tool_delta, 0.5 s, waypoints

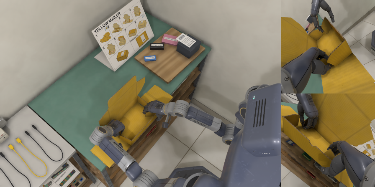R 62 1209 607, -13 99 7, -86 -14 48, 60, tips 15 9 124, 21 92 124, 4 78 125, -12 78 122, -28 100 105. L -125 1242 515, -6 100 7, -61 2 -80, 0, tips 16 -46 122, 21 -60 124, 4 -60 125, -12 -60 121, -28 -60 109. Base. Camera 2039, 0 85 53, 100 0 0

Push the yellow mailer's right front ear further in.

R483504501500500500495t500503500i500494501m500503500r500504500l500491504 L500502510498500500500t501492497i500504499m500502499r499501499l501499500 B500500500
